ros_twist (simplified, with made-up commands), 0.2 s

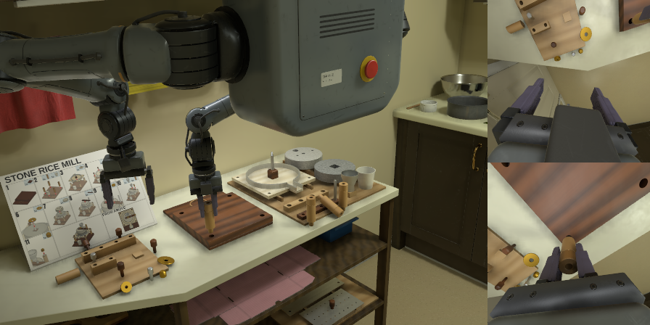R 451 9 121, 1 -1 -100, -47 -88 0, 29. L 385 265 271, 0 -1 -100, -48 -88 0, 94. Base. Camera -647 611 776, 77 -52 -37, -58 -81 -6

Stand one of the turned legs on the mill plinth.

right_twist: {linear: {x: -0.004, y: 0.004, z: -0.038}, angular: {x: 0.02, y: 0.01, z: 0.00}}
right_gripper: {position: 0.000}
left_twist: {linear: {x: 0.000, y: 0.000, z: 0.000}, angular: {x: 0.00, y: 0.00, z: 0.00}}
left_gripper: {position: 0.094}
cmd_vel: {linear: {x: 0.000, y: 0.000}, angular: {z: 0.00}}
